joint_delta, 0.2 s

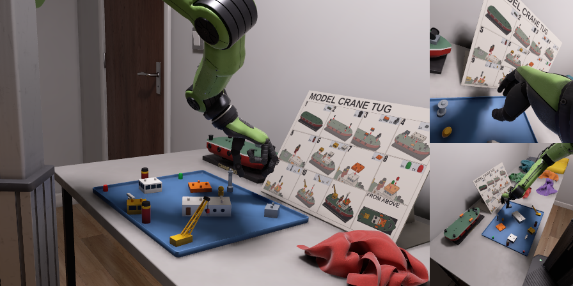R joints -42 51 107 -75 121, 205 -511 88, 3 -8 -100, 3 -100 8, 40, tips 15 19 124, 24 74 125, 6 74 125, -10 40 66. Torso joints 870. Base. Camera -889 -443 397, 98 2 -22, 3 -100 2

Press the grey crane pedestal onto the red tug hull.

R510485487501492499t500500500r500500500
